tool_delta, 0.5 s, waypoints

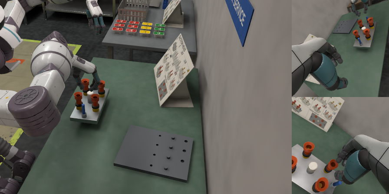R -231 760 1101, 1 100 0, 100 -1 1, 24, tips 22 36 153, 34 80 154, 9 80 154. L -256 678 1570, 0 100 0, -62 0 78, 50, tips 21 -23 153, 30 -93 155, 6 -94 154. Base. Camera 981, 4 59 81, 100 -6 0

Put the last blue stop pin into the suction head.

R380492484500499497499t500500500i500500500m500500500 L500500500500500500499t500500500i500500500m500500500 B500500500
